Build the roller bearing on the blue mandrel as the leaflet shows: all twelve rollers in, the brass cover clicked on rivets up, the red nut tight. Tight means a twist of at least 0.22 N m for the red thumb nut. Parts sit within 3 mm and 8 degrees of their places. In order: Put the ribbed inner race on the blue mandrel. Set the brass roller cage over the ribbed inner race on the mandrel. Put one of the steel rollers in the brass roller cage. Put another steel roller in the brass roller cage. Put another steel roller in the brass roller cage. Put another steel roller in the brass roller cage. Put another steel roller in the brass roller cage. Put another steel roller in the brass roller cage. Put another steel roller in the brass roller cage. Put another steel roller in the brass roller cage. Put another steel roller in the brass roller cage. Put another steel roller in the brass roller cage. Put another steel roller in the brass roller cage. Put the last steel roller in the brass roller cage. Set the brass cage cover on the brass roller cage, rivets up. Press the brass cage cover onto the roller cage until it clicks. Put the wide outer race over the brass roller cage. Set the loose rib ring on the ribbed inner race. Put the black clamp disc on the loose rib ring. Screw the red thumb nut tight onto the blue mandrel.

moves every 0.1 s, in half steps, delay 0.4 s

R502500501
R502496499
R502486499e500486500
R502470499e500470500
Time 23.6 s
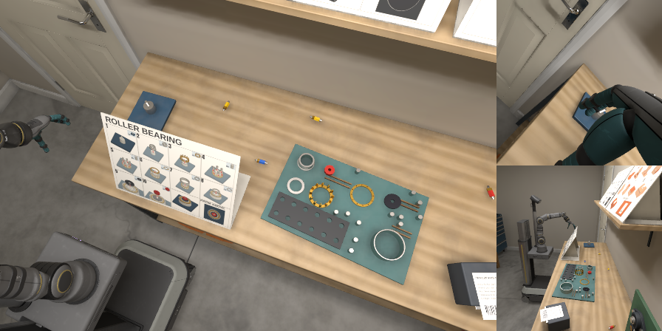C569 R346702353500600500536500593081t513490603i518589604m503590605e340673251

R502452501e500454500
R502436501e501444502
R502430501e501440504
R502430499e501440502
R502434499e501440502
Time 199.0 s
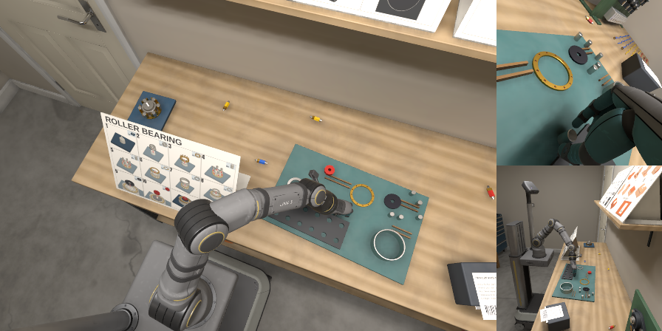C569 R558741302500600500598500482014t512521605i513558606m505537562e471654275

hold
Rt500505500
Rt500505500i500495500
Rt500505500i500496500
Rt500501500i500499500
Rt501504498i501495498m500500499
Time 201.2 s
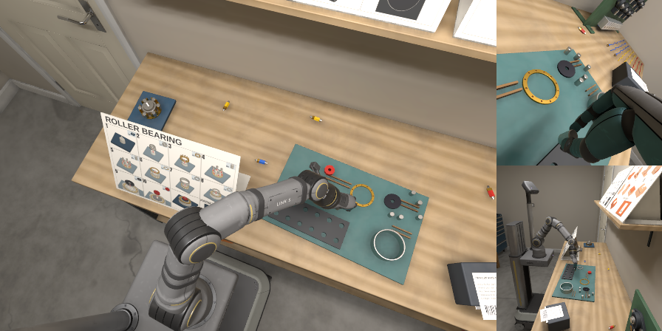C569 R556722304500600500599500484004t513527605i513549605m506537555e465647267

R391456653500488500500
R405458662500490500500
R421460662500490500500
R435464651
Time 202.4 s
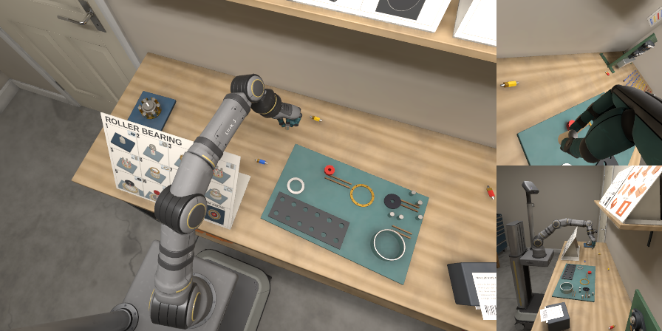C569 R520700359500600499600500496004t513527605i513549605m506537555e459661287

hold
B500504500
B500511500
B500521500
B500530500
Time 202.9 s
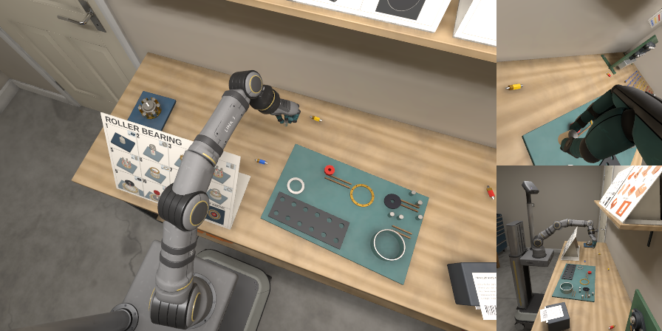C569 R519700360500600500600500496004t513527605i513549605m506537555e460661287

B501538500
B501545500
B501553500
B500560500
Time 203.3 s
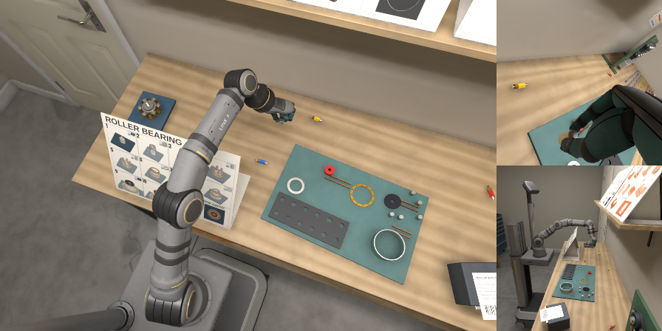C569 R513700362500600500600500496004t513527605i513549605m506537555e453661290

B500565500
R498498501 B501569500
B501573500
B501576500
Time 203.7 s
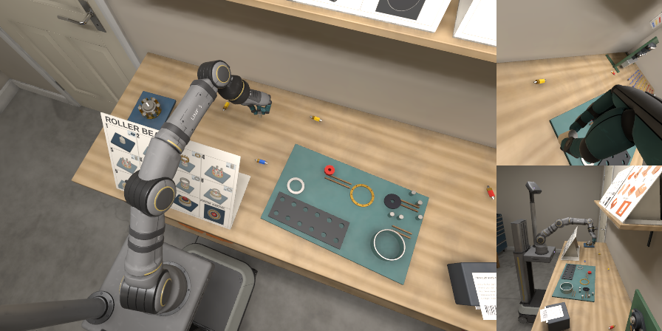C569 R494700370500600500600500496004t513527605i513549605m506537555e434661298

B501577500
B501577500
B501577500
B500575500
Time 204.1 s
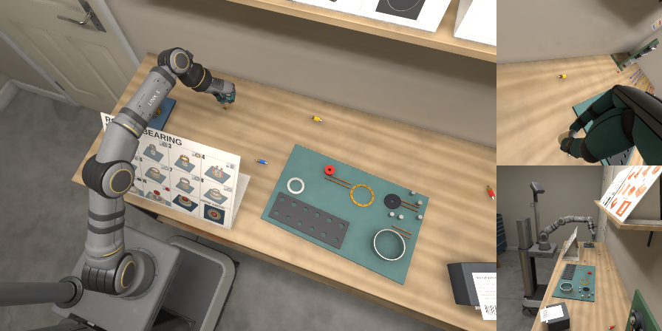C569 R468700381500600500600500496004t513527605i513549605m506537555e408661308

B501572500
B501568500
B501564500
B500558500
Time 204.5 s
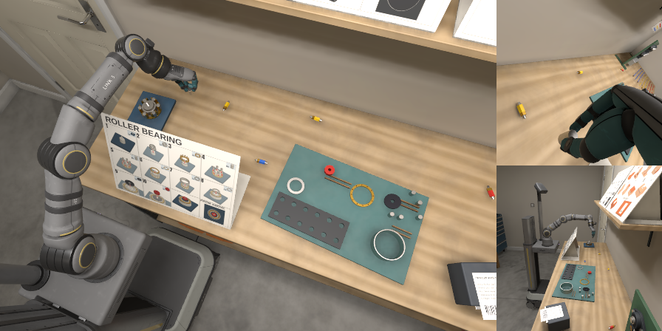C569 R439700393500600500600500496004t513527605i513549605m506537555e379661320

B500551500
B500544500
B501536500
B501527500
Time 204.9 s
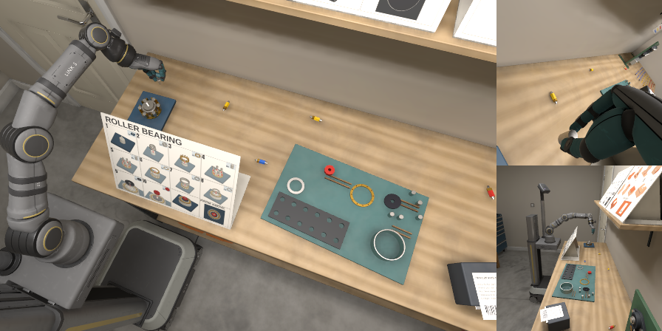C569 R415699402500600500600500496004t513527605i513549605m506537555e356661330

B500518500
B500510499
hold
hold
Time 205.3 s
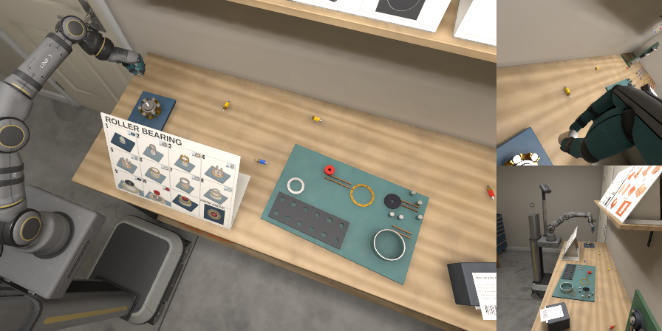C569 R401699408501600500600499496004t513527605i513549605m506537555e342661336

hold
hold
R499522498
R499544498
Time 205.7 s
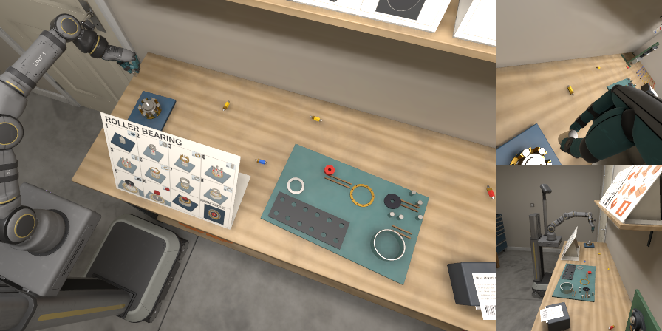C569 R399700409500600500600500496004t513527605i513549605m506537555e339661336

R499566498
R496578498
R496582498
R496584498
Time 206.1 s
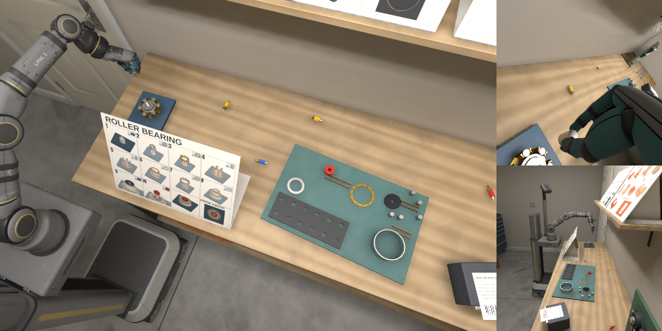C569 R399702409500600500600500496004t513527605i513549605m506537555e339661336

R496584498
R496586498
R496582498
R496572498
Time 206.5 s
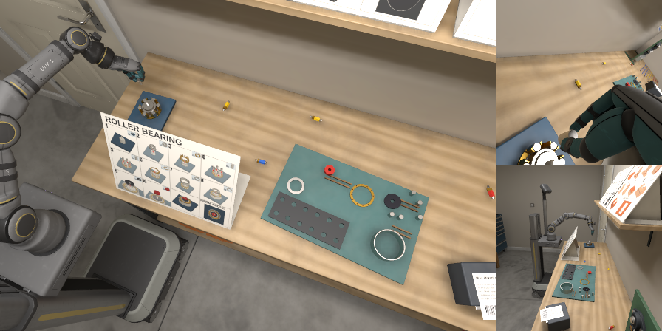C569 R398714409500600500600500496004t513527605i513549605m506537555e337661337

R499550498
hold
R502512499
hold
